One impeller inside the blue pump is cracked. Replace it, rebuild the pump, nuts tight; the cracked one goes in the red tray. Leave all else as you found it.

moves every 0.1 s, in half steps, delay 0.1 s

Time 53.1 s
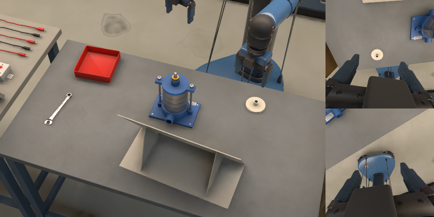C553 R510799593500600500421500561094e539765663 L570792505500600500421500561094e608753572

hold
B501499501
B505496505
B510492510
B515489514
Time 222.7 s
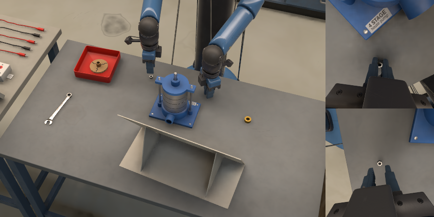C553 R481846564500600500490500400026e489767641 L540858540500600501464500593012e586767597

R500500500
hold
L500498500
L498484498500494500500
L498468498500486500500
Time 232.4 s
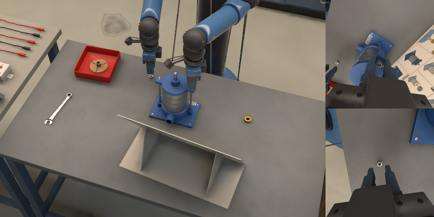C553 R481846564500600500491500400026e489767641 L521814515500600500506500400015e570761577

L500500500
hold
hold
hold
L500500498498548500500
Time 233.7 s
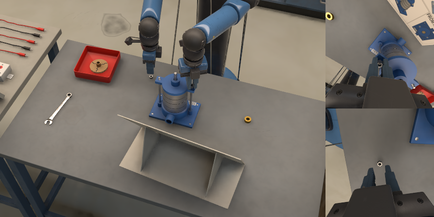C553 R481846564500600500491500400026e489767641 L521814515500600500400500503012e570761577

L500500498500614502500
L500500498500614502500
L500500498500614500500
L500500498500614500500
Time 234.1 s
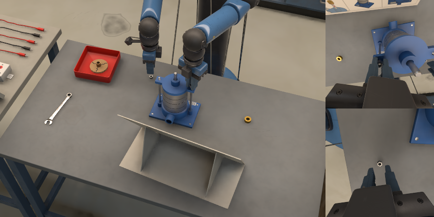C553 R481846564500600500491500400026e489767641 L521814515500600500439500579012e570761577

L500500498500614500500
L500500498500614500500
L500500498500614502500
L500500498500612502500
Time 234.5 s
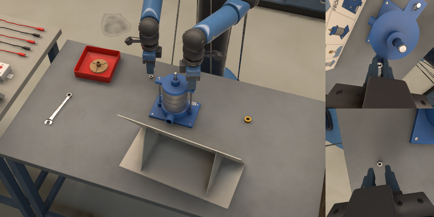C553 R481846564500600500491500400026e489767641 L521815515500600500522499598012e570761577

L500500498500612500500
L500500498500614500500
L500500500500614500500
L500500500500612500500
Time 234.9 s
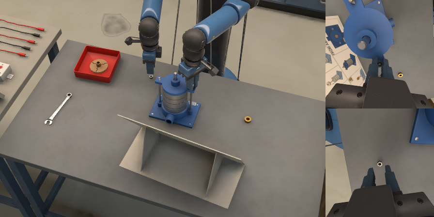C553 R481846564500600500491500400026e489767641 L521815515501600500589499546012e570761577

L500500500500612502500
L500500500500614502500
L500500500500606500510
L500500500500566500509
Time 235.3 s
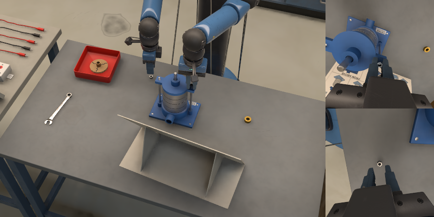C553 R481846564500600500491500400026e489767641 L521815515500600500596500473012e570761577

hold
hold
hold
hold
hold
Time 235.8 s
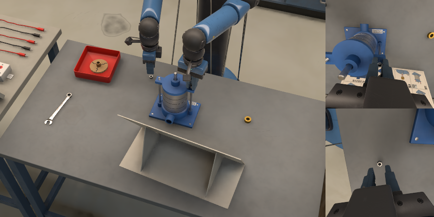C553 R481846564500600500491500400026e489767641 L521815515500600500590500456012e570761577

hold
L500500500500492500500
L500500500500452500500
L500498500500410500500
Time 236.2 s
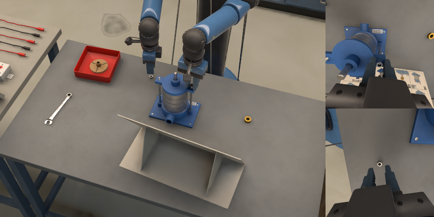C553 R481846564500600500491500400026e489767641 L521815515500600500591500458021e570761577

L500498500500390500500
L500500500500386500500
L500500500500386500500
L500500500500386500500
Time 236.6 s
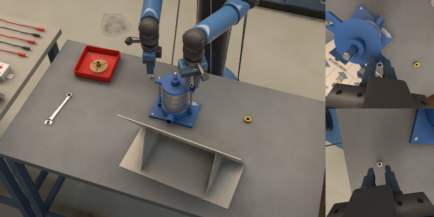C553 R481846564500600500491500400026e489767641 L521815515500600500590500544021e570761577

L500500500500388500500
L500500500500388500500
L500498500500386500500
L500498502500386500500
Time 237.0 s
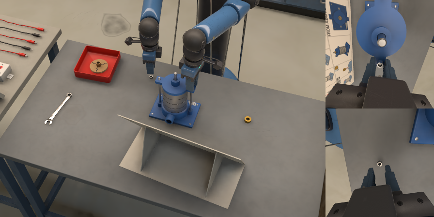C553 R481846564500600500491500400026e489767641 L520815514500600500535500594021e570761577

L500500502500386500500
L500500500500388500500
L500500500500388500500
L500500500500386500500
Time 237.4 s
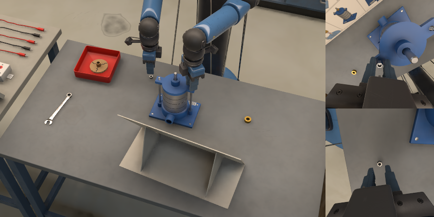C553 R481846564500600500491500400026e489767641 L520815515500600500442500581021e570761577

L500500500502386500500
L500500500502386500500
L500498500500386500500
L500498500500386500500
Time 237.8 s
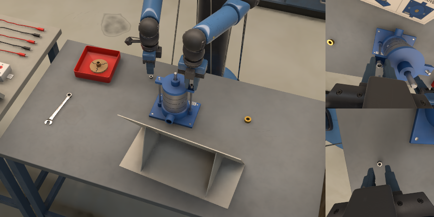C553 R481846564500600500491500400026e489767641 L520815515500600500400500507021e570761577

L500500500500388500500
L500500500500386500500
L500498500500386500500
L500498500500388500500
